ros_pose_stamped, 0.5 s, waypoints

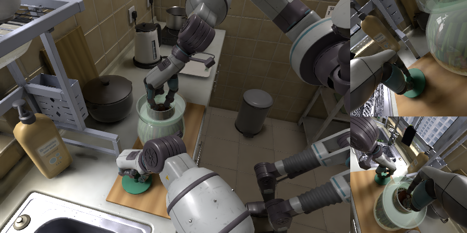R 685 -30 219, 2 -1 -100, 94 35 2, 8, tips 23 38 153, 24 77 155, 9 56 79. L 765 148 48, 0 0 -100, -92 39 0, 6, tips 22 -40 153, 23 -78 154, 9 -54 89. Base. Camera 659 536 707, -3 -72 -70, -100 2 3
right_pose: {position: {x: 0.6854, y: -0.0305, z: 0.2189}, orientation: {x: 0.568, y: 0.823, z: 0.001, w: 0.014}}
right_gripper: {position: 0.0081}
right_thumb: {thumb_x: 0.0227, thumb_y: 0.0380, thumb_z: 0.1531}
right_index: {index_x: 0.0241, index_y: 0.0772, index_z: 0.1546}
right_middle: {middle_x: 0.0089, middle_y: 0.0557, middle_z: 0.0786}
left_pose: {position: {x: 0.7655, y: 0.1476, z: 0.0475}, orientation: {x: 0.552, y: -0.834, z: 0.001, w: 0.002}}
left_gripper: {position: 0.0055}
left_thumb: {thumb_x: 0.0217, thumb_y: -0.0401, thumb_z: 0.1527}
left_index: {index_x: 0.0234, index_y: -0.0781, index_z: 0.1544}
left_middle: {middle_x: 0.0090, middle_y: -0.0540, middle_z: 0.0888}
base: {forward: 0.0000, left: 0.0000, turn_left: 0.000}

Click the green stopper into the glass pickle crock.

right_pose: {position: {x: 0.6868, y: -0.0320, z: 0.2189}, orientation: {x: 0.568, y: 0.823, z: 0.001, w: 0.014}}
right_gripper: {position: 0.0099}
right_thumb: {thumb_x: 0.0227, thumb_y: 0.0369, thumb_z: 0.1531}
right_index: {index_x: 0.0239, index_y: 0.0783, index_z: 0.1546}
right_middle: {middle_x: 0.0089, middle_y: 0.0557, middle_z: 0.0785}
left_pose: {position: {x: 0.7653, y: 0.1476, z: 0.0479}, orientation: {x: 0.553, y: -0.833, z: 0.001, w: 0.002}}
left_gripper: {position: 0.0000}
left_thumb: {thumb_x: 0.0237, thumb_y: -0.0620, thumb_z: 0.1452}
left_index: {index_x: 0.0275, index_y: -0.0552, index_z: 0.1465}
left_middle: {middle_x: 0.0091, middle_y: -0.0541, middle_z: 0.0817}
base: {forward: 0.0001, left: 0.0000, turn_left: 0.000}
